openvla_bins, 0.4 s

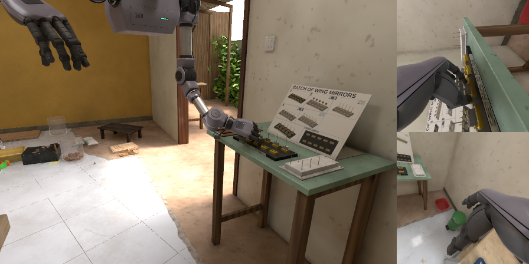R -293 -152 500, 6 89 45, 89 16 -43, 96, tips 15 -12 123, 26 105 124, 5 106 125, -16 106 122, -40 102 103. L 272 36 1078, 77 41 49, -50 -9 86, 17, tips 15 -24 125, 22 -66 125, 5 -45 63, -12 -43 55, -28 -40 50. Base. Camera 384, 1 -95 -30

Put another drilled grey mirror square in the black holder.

128 128 128 128 128 128 255 128 128 128 128 128 128 128 128 128 128 128 128 128 128 128 128 121 126 125 126 134 48 128 128 128 128 127 128 128 130 136 128 129 133 129 130 133 128 128 128
